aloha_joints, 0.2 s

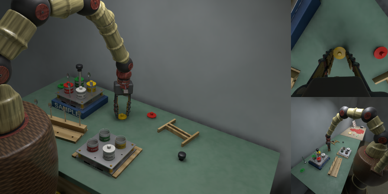R joints -4 47 33 68 0 31 -50, 679 47 36, 0 0 -100, 81 -59 0, 45. Torso joints 387. Base. Camera -297 -838 896, 69 52 -50, 64 -77 8
[-0.072, 0.822, 0.578, 1.188, -0.002, 0.547, -0.867, 0.34, 0.387, 0.000, 0.000, 0.000]

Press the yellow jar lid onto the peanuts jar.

[-0.071, 0.828, 0.581, 1.184, 0.005, 0.536, -0.875, 0.04, 0.387, 0.000, 0.000, 0.000]
